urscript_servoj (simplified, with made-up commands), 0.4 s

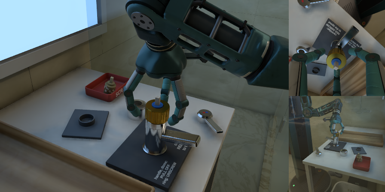R joints -39 -1 114 -44 -113 -99, 336 119 125, 0 0 -100, -51 86 0, 72, tips 0 -44 153, 38 22 152, -39 22 153. Torso joints 813. Base. Camera -2 442 434, 66 -55 -51, -63 -78 4
servoj([-0.6848, -0.0181, 1.9915, -0.7617, -1.9692, -1.7246])
rq_move(130)
set_thumb([0.000, -0.044, 0.153])
set_index([0.038, 0.022, 0.152])
set_middle([-0.039, 0.022, 0.153])
set_torso([0.813])
set_base([0.000, 0.000, 0.0000])

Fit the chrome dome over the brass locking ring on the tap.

servoj([-0.6869, -0.0214, 2.0469, -0.7669, -1.9637, -1.8116])
rq_move(131)
set_middle([-0.038, 0.022, 0.153])
set_base([0.000, 0.000, 0.0002])
